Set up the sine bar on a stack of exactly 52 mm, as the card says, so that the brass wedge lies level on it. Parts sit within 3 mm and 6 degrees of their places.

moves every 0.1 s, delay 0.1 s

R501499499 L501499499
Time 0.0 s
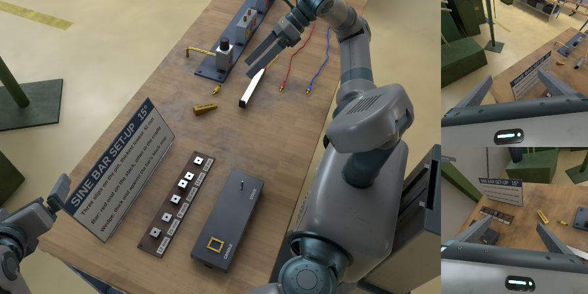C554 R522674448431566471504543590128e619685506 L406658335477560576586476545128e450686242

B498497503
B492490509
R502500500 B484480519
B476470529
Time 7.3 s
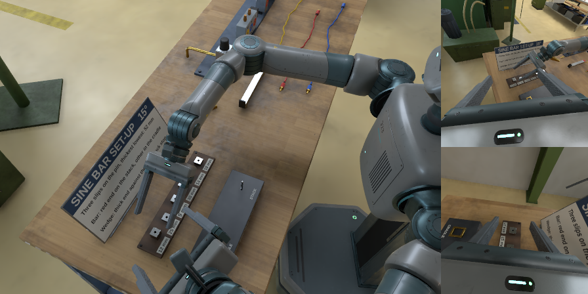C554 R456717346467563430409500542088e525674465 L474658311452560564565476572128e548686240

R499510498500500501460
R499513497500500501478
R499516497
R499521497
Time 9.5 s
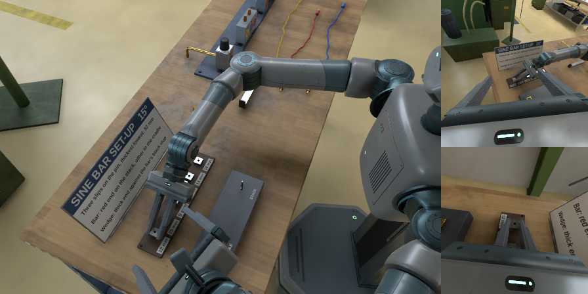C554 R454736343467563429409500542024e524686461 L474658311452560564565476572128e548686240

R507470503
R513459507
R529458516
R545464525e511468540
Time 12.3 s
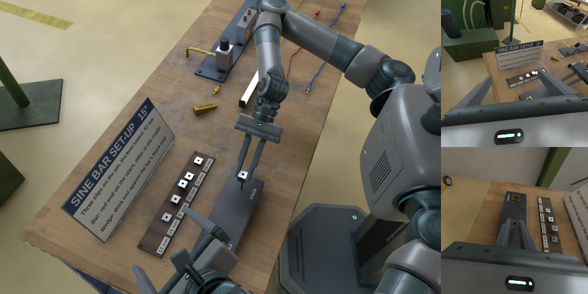C554 R517713377468563429409500541024e547668509 L474658311452560564565476572128e548686240

hold
R502503501
R502507501
R502511501
R501512501
R501515501
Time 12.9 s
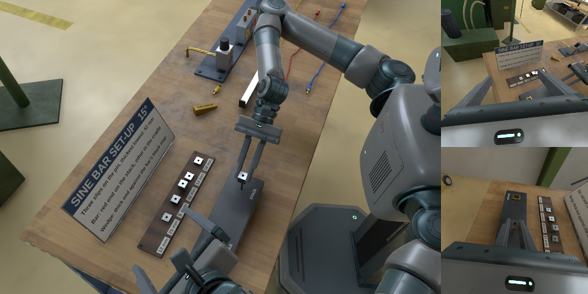C554 R517715377468563429409500541024e547669509 L474658311452560564565476572128e548686240

R501519501
R502526501e499520501
R501530501
R502528501
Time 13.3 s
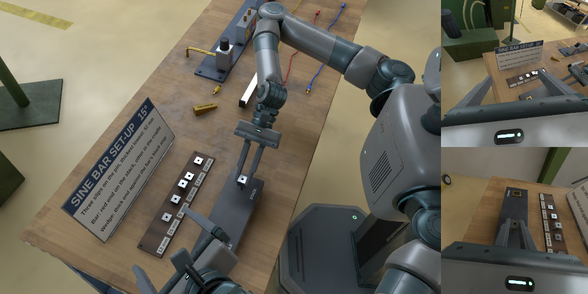C554 R517721377468563429409500541024e547674509 L474658311452560564565476572128e548686240

R501522501
R501513501
hold
hold
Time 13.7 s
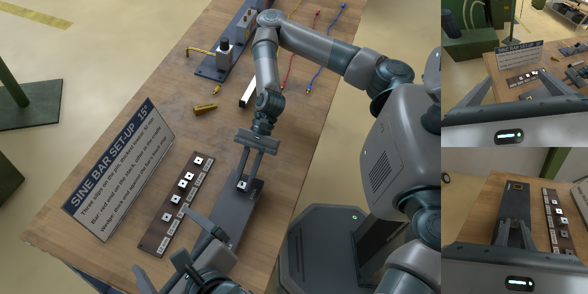C554 R517728377468563429409500541024e547680509 L474658311452560564565476572128e548686240

hold
R501500500500499500512
hold
hold
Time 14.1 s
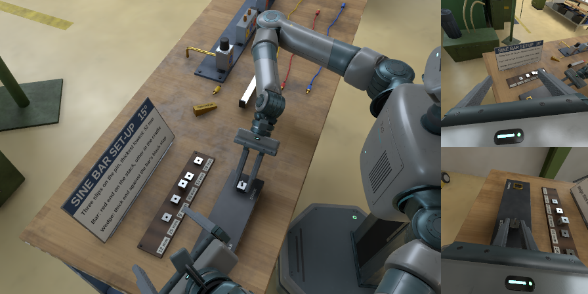C554 R517729377468563429409500541036e547681509 L474658311452560564565476572128e548686240

hold
R501498501
R502492501
R502484502
R502469503e502475501
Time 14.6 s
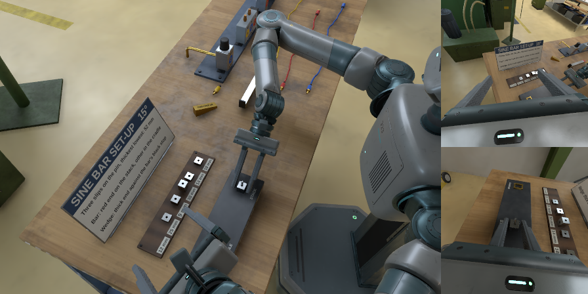C554 R517728377469563429409500540036e547680509 L474658311452560564565476572128e548686240

R500458504e504465503
R487454502e502460499
R470459500e499464494
R450471496e493474488
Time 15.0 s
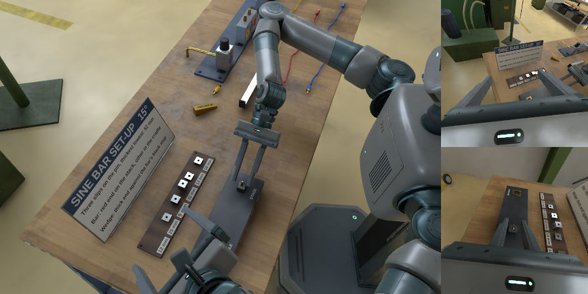C554 R515717378468563429409500540036e548669509 L474658311452560564565476572128e548686240

R436484494e487486481
R429495492e482497476
R425502491500500501500e479505473
R425508491e477513470
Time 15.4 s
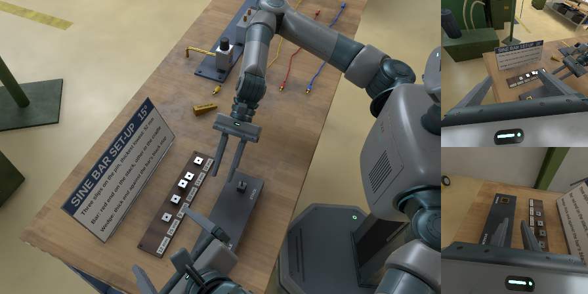C554 R499712376469563429408500540036e545665505 L474658311452560564565476572128e548686240

R427514492500500501500e476519467
R435523493
R447531494
R465532497
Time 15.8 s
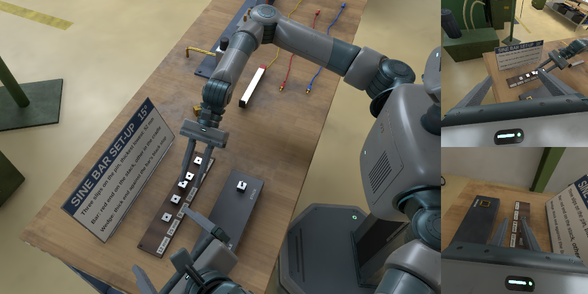C554 R476715373470563429408500539036e538669496 L474658311452560564565476572128e548686240

R481528499
R493518501
hold
R501504500
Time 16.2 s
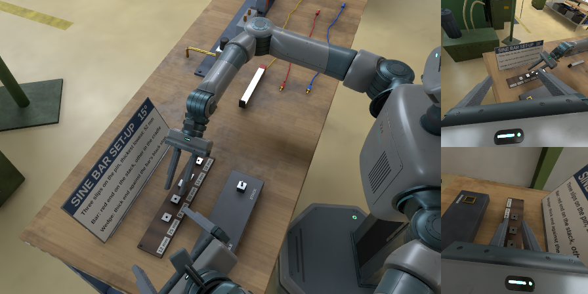C554 R467725372469563429408500540036e535677491 L474658311452560564565476572128e548686240

R501501500
hold
hold
R501505500500501500500
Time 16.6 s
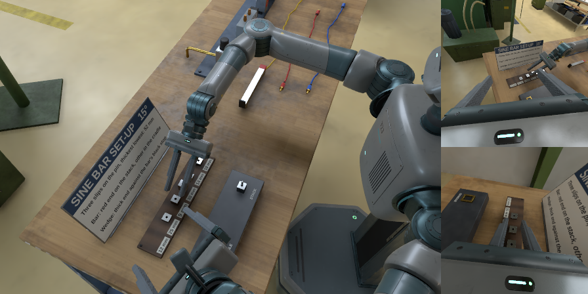C554 R467725372469563429408500540036e535677491 L474658311452560564565476572128e548686240

R500512499
R500522497500502500500
R499527496500501500500
R500527497
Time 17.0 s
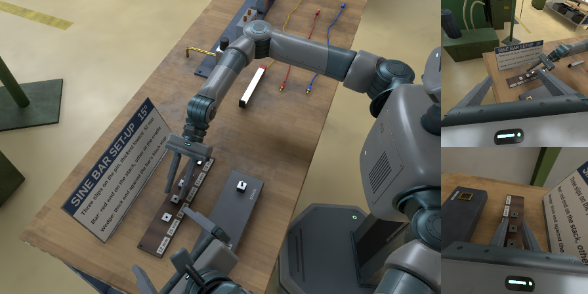C554 R467731371468563429409500541036e534680490 L474658311452560564565476572128e548686240

R500522498
R500514499
R501507500
hold
